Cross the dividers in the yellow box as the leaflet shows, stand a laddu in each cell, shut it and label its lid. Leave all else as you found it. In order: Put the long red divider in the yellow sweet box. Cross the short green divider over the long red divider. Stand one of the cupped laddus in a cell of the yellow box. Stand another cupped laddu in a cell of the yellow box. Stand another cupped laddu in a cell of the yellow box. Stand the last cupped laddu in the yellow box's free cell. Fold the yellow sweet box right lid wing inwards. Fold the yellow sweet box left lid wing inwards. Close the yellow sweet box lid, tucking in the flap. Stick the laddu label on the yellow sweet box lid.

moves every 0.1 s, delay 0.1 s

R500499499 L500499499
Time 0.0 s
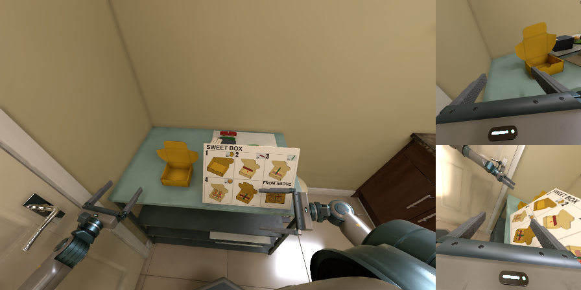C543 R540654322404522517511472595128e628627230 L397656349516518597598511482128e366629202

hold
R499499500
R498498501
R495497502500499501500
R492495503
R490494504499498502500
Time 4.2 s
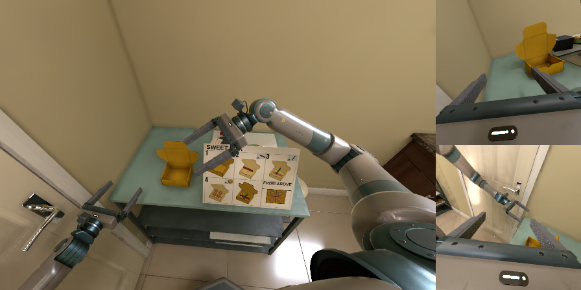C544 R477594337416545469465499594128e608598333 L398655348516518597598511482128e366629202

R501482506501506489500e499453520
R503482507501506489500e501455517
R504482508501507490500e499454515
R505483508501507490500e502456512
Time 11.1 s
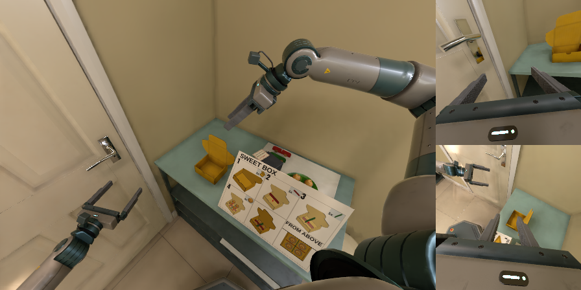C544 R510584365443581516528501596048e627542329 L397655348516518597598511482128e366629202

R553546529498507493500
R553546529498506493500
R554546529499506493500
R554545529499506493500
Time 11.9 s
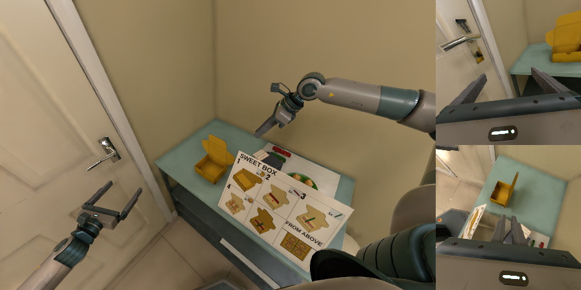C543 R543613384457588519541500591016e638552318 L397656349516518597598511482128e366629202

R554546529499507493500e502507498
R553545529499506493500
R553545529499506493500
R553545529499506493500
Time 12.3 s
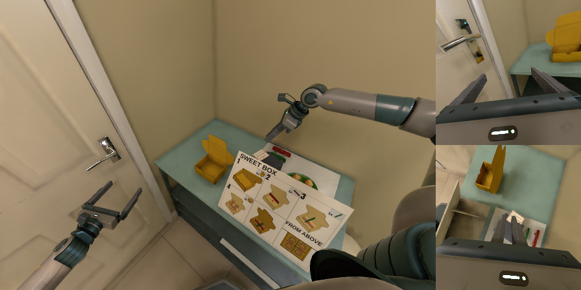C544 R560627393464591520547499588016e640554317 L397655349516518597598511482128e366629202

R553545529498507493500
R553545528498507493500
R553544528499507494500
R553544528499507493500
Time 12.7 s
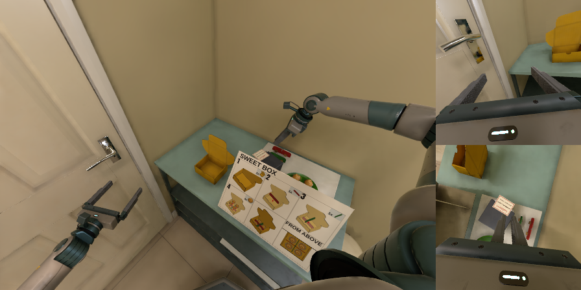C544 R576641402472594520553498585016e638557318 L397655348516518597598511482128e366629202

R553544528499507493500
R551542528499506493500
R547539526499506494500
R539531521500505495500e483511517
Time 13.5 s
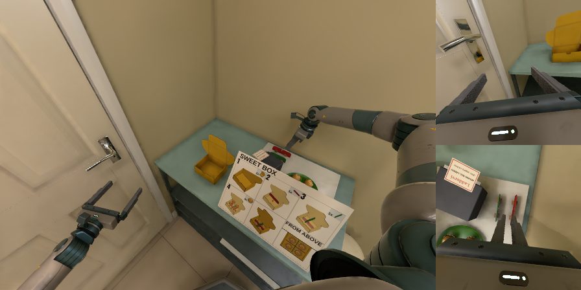C544 R601663416484597519561495579016e630565326 L397655348516518597598511482128e366629201

hold
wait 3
R499498499
R498497499
hold
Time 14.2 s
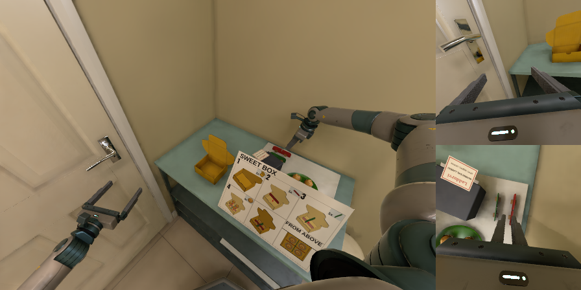C544 R602664417484597520562494579016e630565327 L397655348516518597598511482128e366629201

hold
hold
hold
R500508504
R500517509500501500500
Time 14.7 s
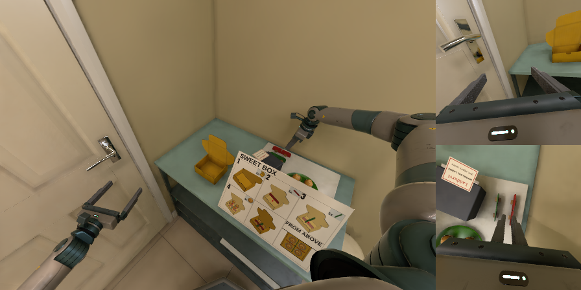C544 R602663417484597520562494579016e630565327 L397655348516518597598511482128e366629201

R500528514
R499533516
R499533513500501500500
R498529509
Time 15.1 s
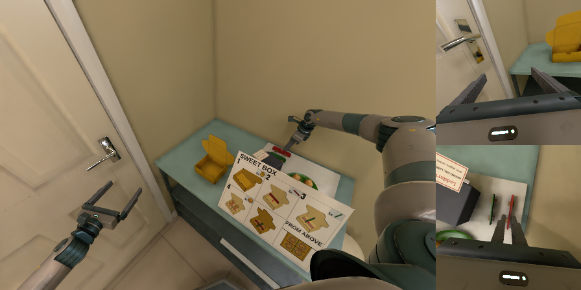C544 R602672421484597519562495578016e625569331 L397655348516518597598511482128e366629201

R498519504
hold
hold
hold
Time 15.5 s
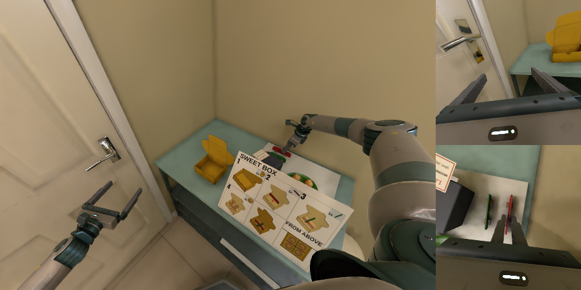C544 R601678423484597519563495578016e620575333 L397655348516518597598511482128e366629201

hold
R499499499500500499484
hold
hold
hold
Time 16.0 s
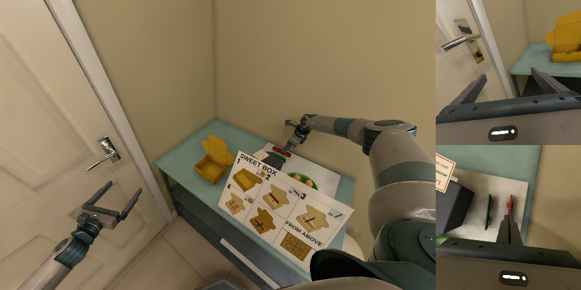C544 R601678423485597520563494578002e619575334 L397655348516518597598511482128e366629201

hold
hold
R500490499
R500480499
R498466498
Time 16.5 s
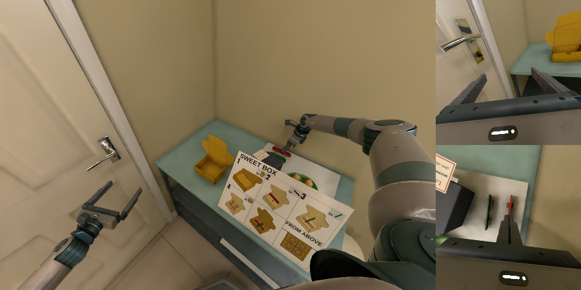C544 R601677423485597519563494578002e619575334 L397655348516518597598511482128e366629201

R494456496
R481449490
R467446484500500501500
R456445479
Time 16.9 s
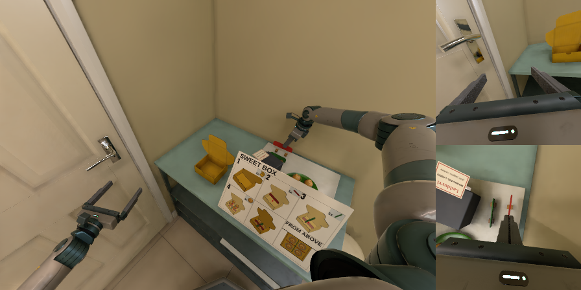C544 R598665422485597520563494578002e624568331 L397655348516518597598511482128e366629201

R450445476
R446447474e508475495
R446448473e504476498
R444450472
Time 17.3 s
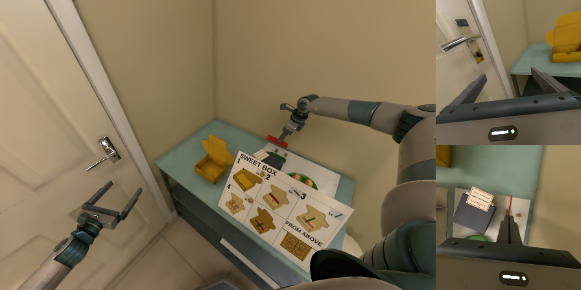C544 R583648415485597520563493578002e629560328 L397655348516518597598511482128e366629201

R444452470
R442454469
R441456469
R439459468
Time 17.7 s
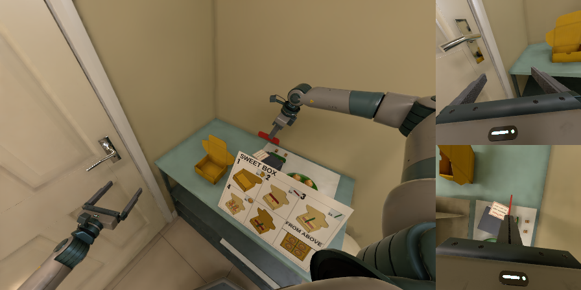C544 R566634406485597520563494578002e630554328 L397656348516518597598511482128e366629201

R438462468498499501500e483484515
R435467467
R434471467498499501500
R431479467498499501500
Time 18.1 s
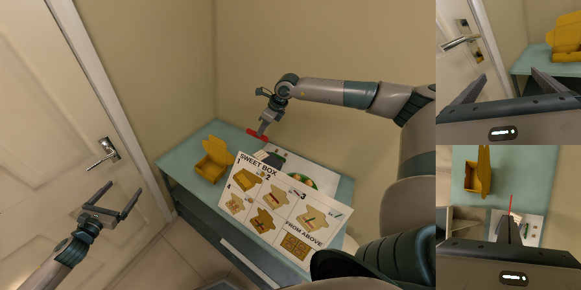C544 R546623397484597519562495578002e625549332 L398655348516518597598511482128e366629202

R430487468
R429498470498499501500e456495530
R429510473498499502500e453499530
R432523478
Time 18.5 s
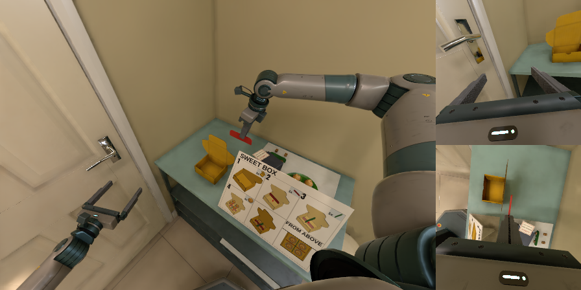C544 R525619388483597517562497579002e615546340 L398655348516518597598511482128e366629202

R436536482499499502500
R442547487499499502500
R448555492
R456562497
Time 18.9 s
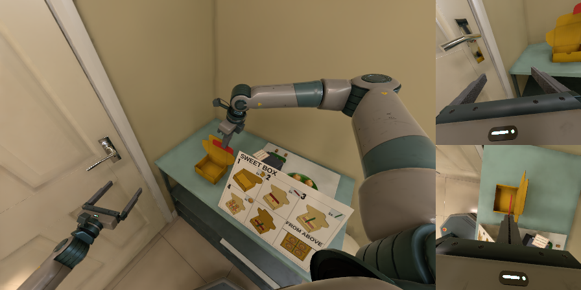C544 R505631383482597515561499579002e600550349 L398656348516518597598511482128e366629201

R462565501e457535514
R468567504500500501500
R474564506
R481553506
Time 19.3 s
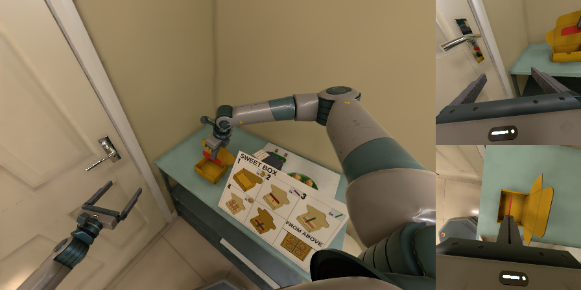C544 R493650383481597514561500579002e586560354 L398655348516518597598511482128e366629201

R487540505
R493524503
R497512502
hold
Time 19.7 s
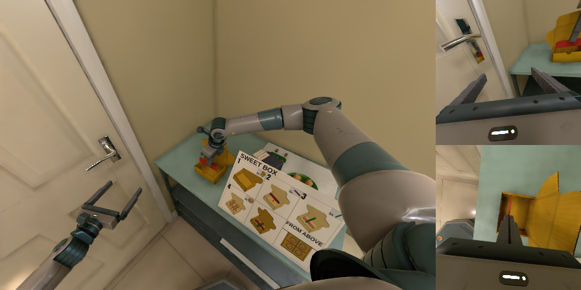C544 R488663385481597514561500579002e579569355 L398655348516518597598511482128e366629201

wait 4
R501499499
R502499499
hold
hold
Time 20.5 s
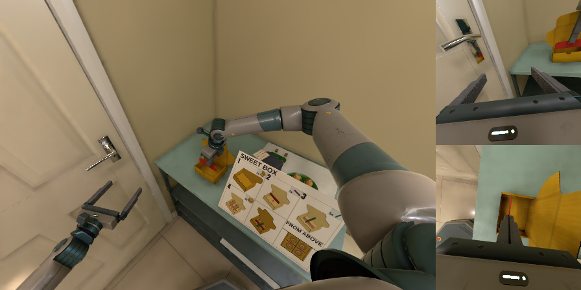C544 R488663385481597515561500579002e579570355 L398655348516518597598511482128e366629201

hold
R503509500501500499500
R505519502
R507529504502500498500
R508534506503500498500
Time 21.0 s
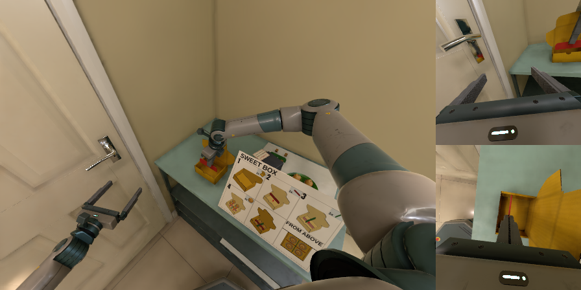C544 R489666385482597515561499579002e579571354 L398655348516518597598511482128e366629201

R509533507
R508529507e494514498
R507523506
R505517505501501500500
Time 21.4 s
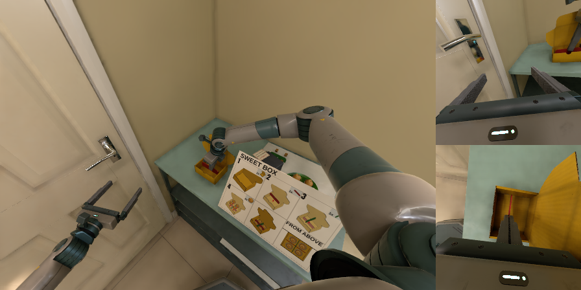C544 R491676387483597517561497579002e577576354 L398655348516518597598511482128e366629201

R504511503
R503506501501500500513
hold
hold
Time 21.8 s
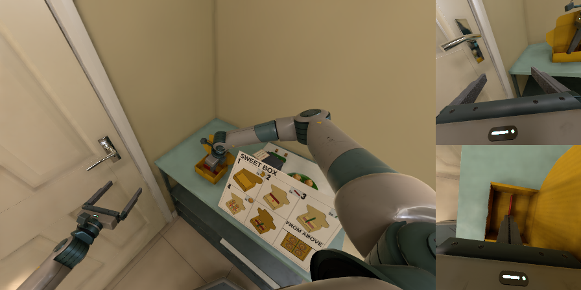C544 R493681389484597518561496579003e577578353 L398655348516518597598511482128e366629201

R501499499500500500500
hold
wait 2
R499491499
R498482497
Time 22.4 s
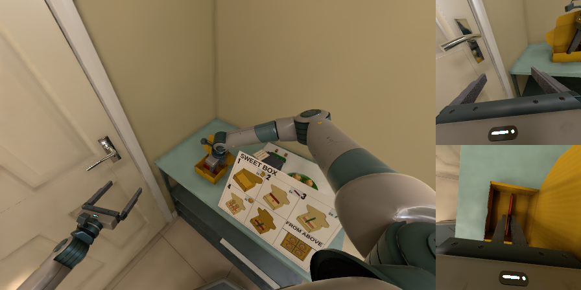C544 R493681389484597518561496579015e577578353 L398655348516518597598511482128e366629201

R496469494
R495460490
R497448486501500501500
R502439483502500503500e519468501
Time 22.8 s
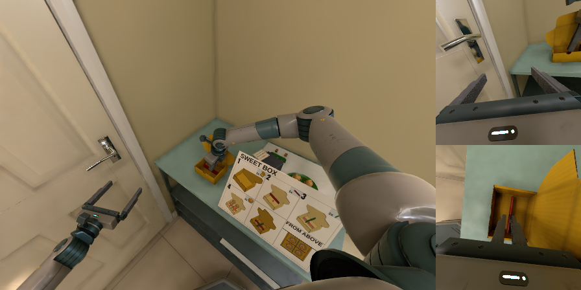C544 R492674388484597518561496579015e578575354 L398655348516518597598511482128e366629201

R512434483503500505500e535465496
R524433485504500507500e547465490
R536436489505500508500
R546441494505500509500
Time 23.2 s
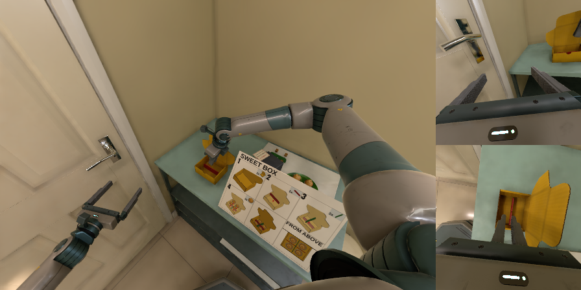C544 R494655383479596521561496579015e587565353 L398655348516518597598511482128e367629201

R555450499505500509500
R561459504505500509500
R566470508505500508500e571488456
R569479512505500508500
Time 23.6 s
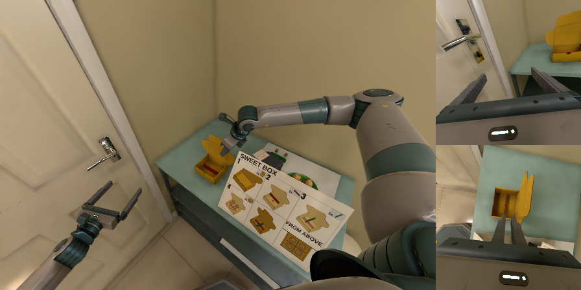C544 R509638382471592527562497578015e609558344 L398655348516518597598511482128e366629201

R572489515505500507500
R572497516504500507500
R572505517504500507500
R572512518504500506500
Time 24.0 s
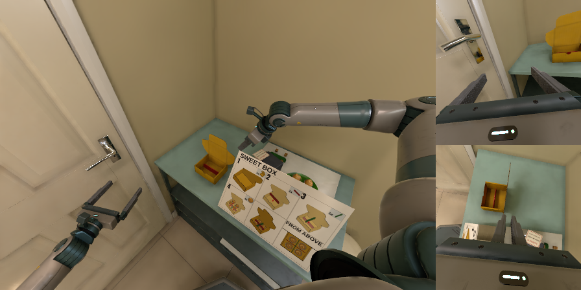C543 R530633387463587532562498578015e629556328 L398655348516518597598511482128e366629202

R571518519504501506500e533502460
R569522519504501505500
R567526519504501505500
R566530519504500505500
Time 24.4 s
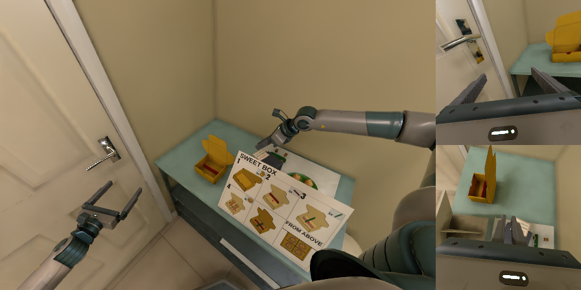C543 R552638393457584535562499578015e641557315 L397655349516518597598511482128e366629202

R565534519504500504500
R564536519504500504500
R562538518503501504500
R561539518503501504500
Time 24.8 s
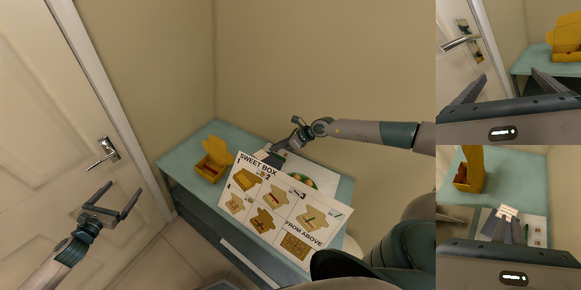C543 R572649399453580537562500578015e645559308 L397655349516518597598511482128e366629202

R557540517503501503500
R552539516503500503500
R542532512503500502500
R531524509
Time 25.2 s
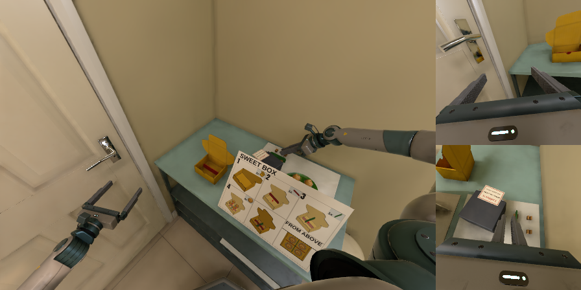C543 R590661404450577539563501578015e644565308 L397655349516518597598511482128e366629202

R519514505
hold
R503502499501500500500
hold
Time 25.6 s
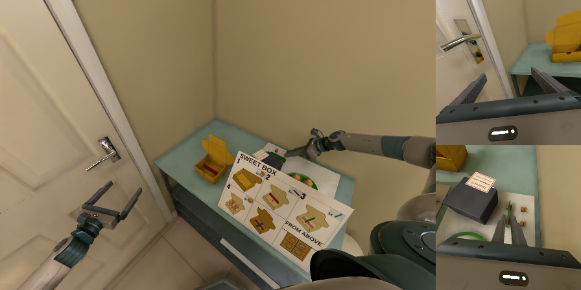C544 R598668407449576541562500578015e643569309 L397655349516518597598511482128e366629202

hold
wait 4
R499498499
R498498499
hold
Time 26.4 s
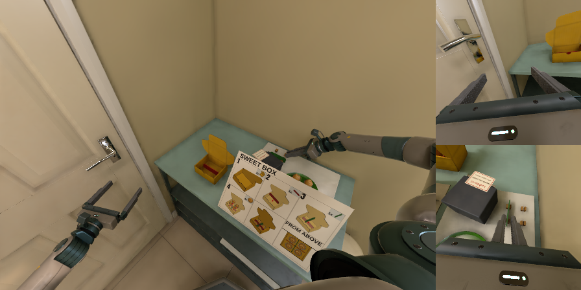C543 R598668407449575541562500578015e643569309 L397655349516518597598511482128e366629202

hold
hold
R495504502
R492510505
R487516509
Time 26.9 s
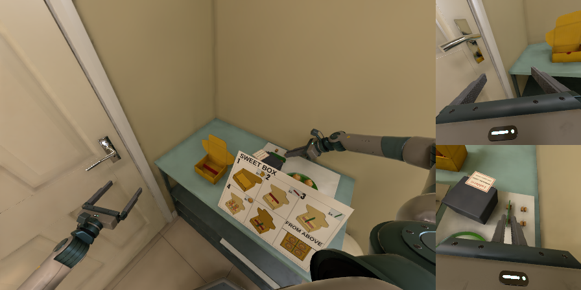C543 R598668407449575541562500578015e643570309 L397655349516518597598511482128e366629202

R486520511
R486519510
R488517509
R491510505
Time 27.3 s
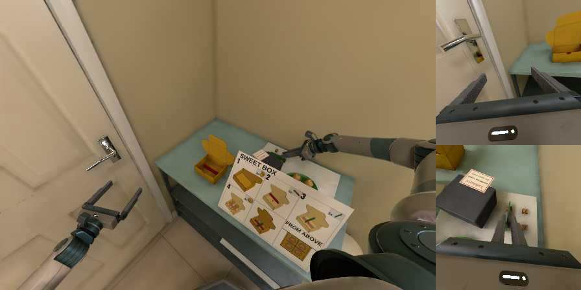C544 R594674410449575541562500578015e639574313 L397655349516518597598511482128e366629202

R495505502
hold
hold
hold
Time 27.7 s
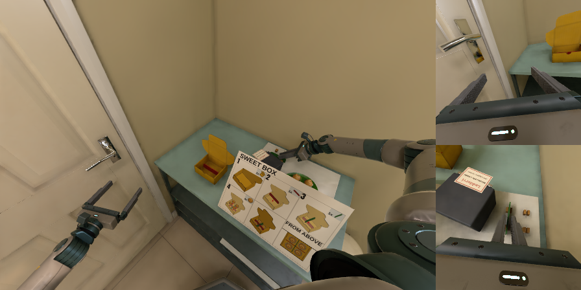C544 R592677412449575541562500578015e637577315 L397655348516518597598511482128e366629202

R499499499500500500485
hold
hold
hold
R500498499
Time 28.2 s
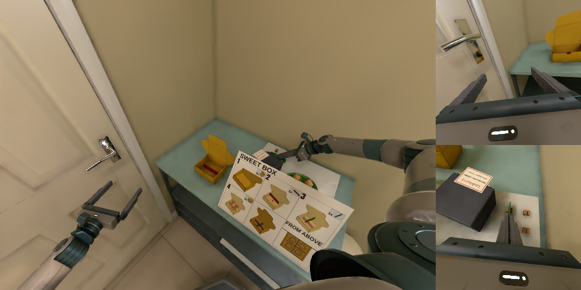C544 R592677412449575541562500578002e637577315 L397655349516518597598511482128e366629202

hold
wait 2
R500490499e501492501
R500480499
R499467499500501500500
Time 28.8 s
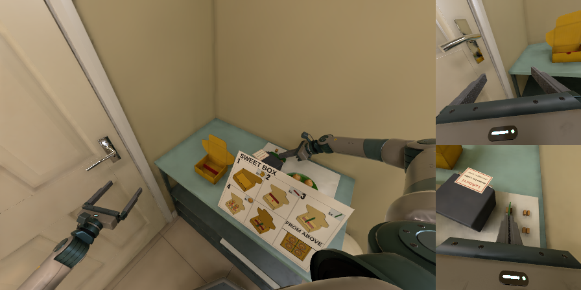C544 R592676412449575541562500578002e637576315 L397655348516518597598511482128e366629202

R496457500500502500500
R487446502500505500500
R477440503500508500500
R469437503500511500500
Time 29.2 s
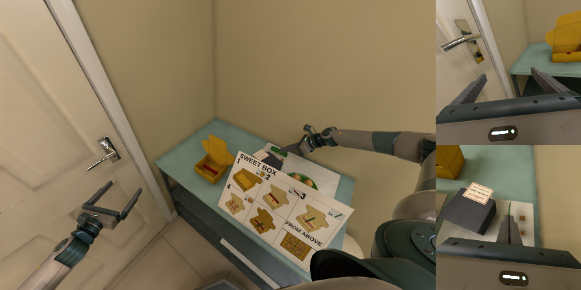C544 R590663412450576543565500576002e640569313 L397655349516518597598511482128e366629202

R464438502500512500500
R461441500500513500500
R459445498500513501500
R457447496500513501500
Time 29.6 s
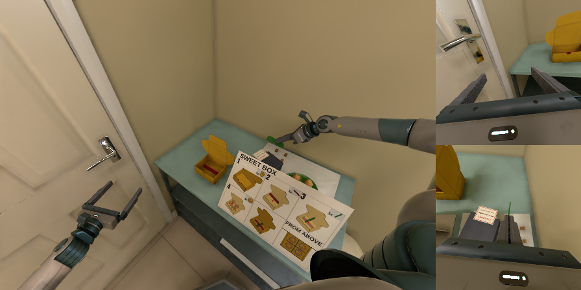C543 R579645413456576548574500567002e643559311 L397655349516518597598511482128e366629202

R453447494501514501500
R448448492501515500500e491487515
R444450491501517500500e486486520
R442453489501517500500e480487527
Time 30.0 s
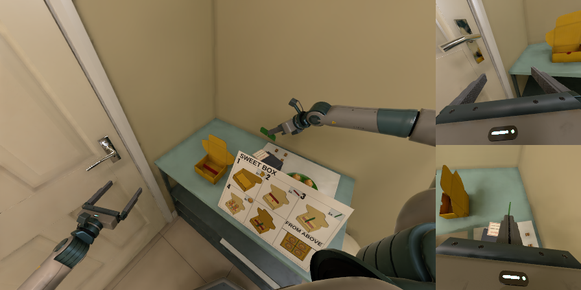C543 R564630411463576554583500556002e643554312 L397655349516518597598511482128e366629202

R440458486501518500500e473488534
R438462483501518501500e468489538
R436467481501518501500e458490545
R435472479501518501500e450489549
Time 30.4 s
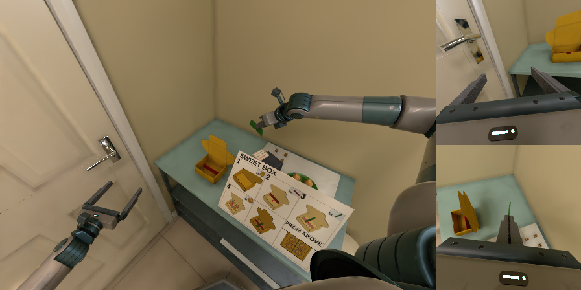C544 R546617407474576560592500540002e636551321 L397655349516518597598511482128e366629202

R433478477500519500500e439489554
R433484475500519500500e429490555
R432490474500520500500e418491555
R432496473501520500500
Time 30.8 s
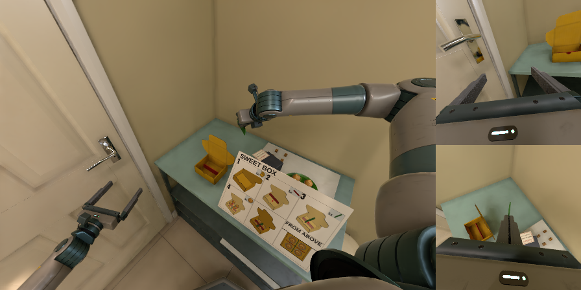C544 R526611401486576564598500521002e619547337 L398656348516518597598511482128e366629202

R433503472501521500500
R435512471500522500500
R437520472500523500500e395515533
R442531474500524500500e397523524 Le500500502
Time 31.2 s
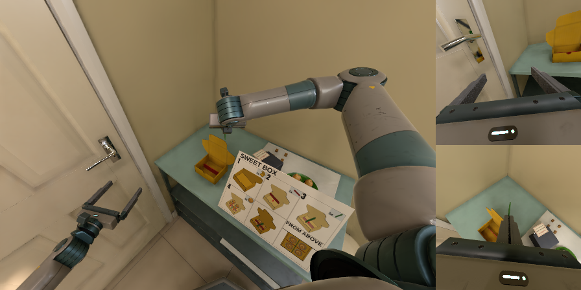C544 R505612393501576565600500498002e592547352 L398655348516518597598511482128e366629201

R447541476501524500500e402528516
R456551480501524500500e409527508
R466560485501524500500e419534501
R478566492501524501500e435540496
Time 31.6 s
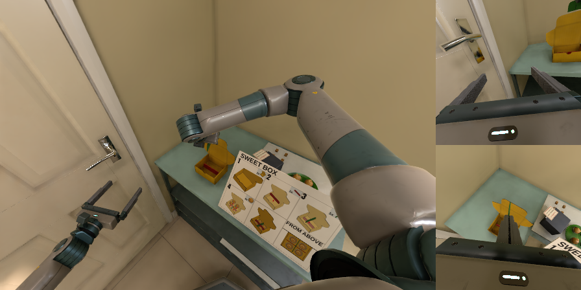C544 R489625386518575563596500472002e561554359 L398655348516518597598511482128e366629201

R489570498500523501500
R500571503500520501500
R509569508500518501500
R513560509501515501500
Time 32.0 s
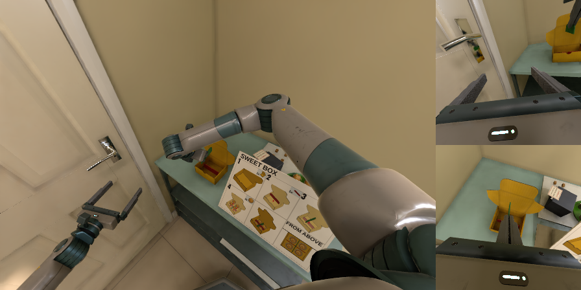C544 R485647386533575557586500450002e544567357 L398656348516518597598511482128e367629201

R514546509501511501500
R510530506501507501500
R507516504
hold
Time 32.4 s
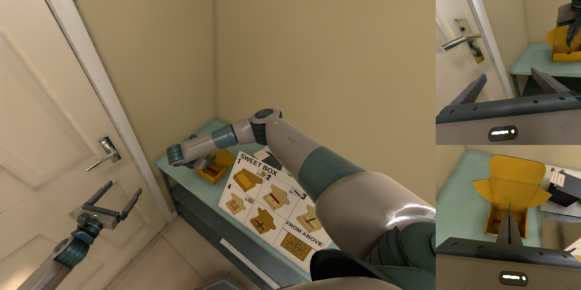C544 R488662388540575553580500439002e541579354 L398656348516518597598511482128e367629201

R502502501
hold
R501500499
hold
hold
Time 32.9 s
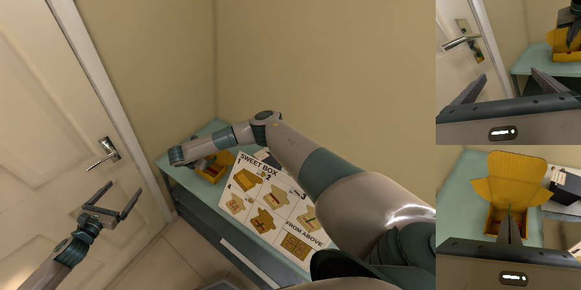C544 R489663389540575553579501439002e541580354 L398656348516518597598511482128e367629201

hold
hold
R503499500
hold
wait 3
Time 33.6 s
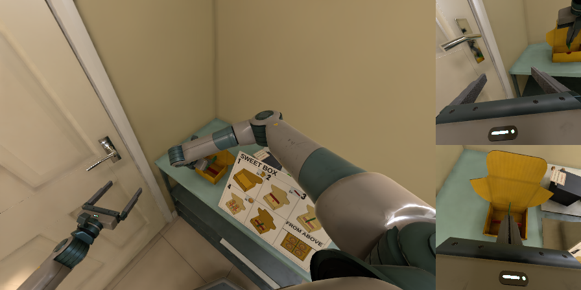C544 R489663389540575553579501439002e541580354 L398656348516518597598511482128e367629201

R500506501
R500513503
R500519503
R501520502
R501516501
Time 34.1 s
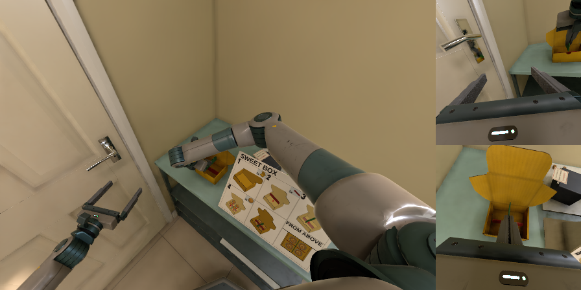C544 R489666390540575552579501439002e540582354 L398656348516518597598511482128e367629201

R501512500
R501508500
R501507499
R502507499
